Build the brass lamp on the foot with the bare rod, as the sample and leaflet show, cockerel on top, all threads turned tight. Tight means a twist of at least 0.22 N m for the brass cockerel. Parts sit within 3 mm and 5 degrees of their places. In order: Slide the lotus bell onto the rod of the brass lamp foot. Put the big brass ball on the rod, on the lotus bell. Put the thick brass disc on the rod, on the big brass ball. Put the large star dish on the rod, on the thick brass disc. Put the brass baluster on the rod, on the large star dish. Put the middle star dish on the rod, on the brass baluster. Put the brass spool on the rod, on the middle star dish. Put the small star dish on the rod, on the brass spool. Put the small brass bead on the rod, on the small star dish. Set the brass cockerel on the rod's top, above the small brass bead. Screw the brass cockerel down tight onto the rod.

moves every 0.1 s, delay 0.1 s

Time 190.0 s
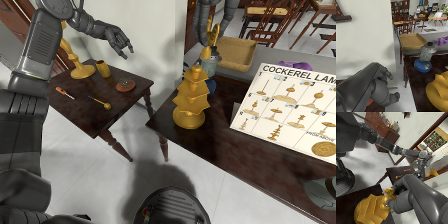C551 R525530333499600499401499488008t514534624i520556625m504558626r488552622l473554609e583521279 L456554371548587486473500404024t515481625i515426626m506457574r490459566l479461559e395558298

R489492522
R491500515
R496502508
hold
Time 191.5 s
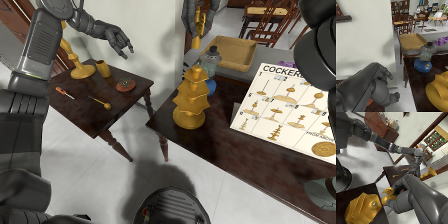C551 R520529342500600500401500488008t515534624i520557625m504558626r488552622l473554609e558516283 L456554371548587486473500404024t515481625i515426626m506457574r490459566l479461559e396558298

R512522488e547517501
R510519489500500501500e535514497
R505514492
R501511496
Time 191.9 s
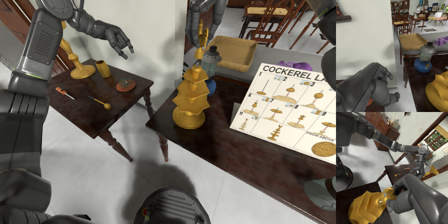C551 R523536339501600500401501488008t515534624i520557625m504557626r488552622l473554609e574522282 L456554371548587486473500404024t515481625i515426626m506457574r490459566l479461559e395558298

R500507498
R500506498
R502503498
hold
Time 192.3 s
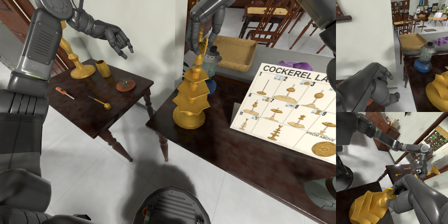C552 R524540339500600500401500488008t515534624i520557625m504557626r488552622l473554609e578524283 L456553371548587486473500404024t515481625i515426626m506457574r490459566l479461559e396558298

R502502500
hold
hold
hold
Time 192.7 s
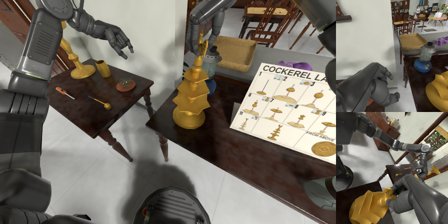C552 R524541339500600500401500488008t515534624i520557625m504557625r488552622l473554609e578525283 L456554371548587486473500404024t515481625i515426626m506457574r490459566l479461559e396558298

hold
R502496496
R503496496
hold
